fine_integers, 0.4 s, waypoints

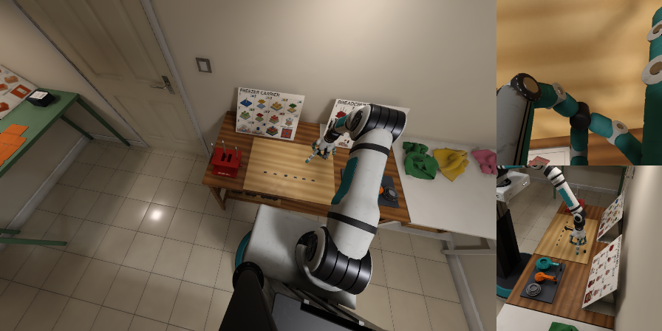R 676 -45 73, 0 1 -100, 82 57 1, 15, tips 0 -16 133, 100 -33 140, 9 13 133, -9 12 132, -90 -29 145. Base. Camera 5 207 963, 45 15 -88, 31 -95 0
67576,-4481,7270,14488,27873,108,1488,0,-1551,13296,9994,-3275,13995,919,1306,13343,-863,1208,13229,-8983,-2926,14473,0,0,0

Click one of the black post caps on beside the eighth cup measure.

64919,-20355,10258,11394,29266,20,53,0,-919,12870,10001,-3255,14024,524,669,12899,-629,864,12964,-9028,-2945,14468,-4,-13,-1
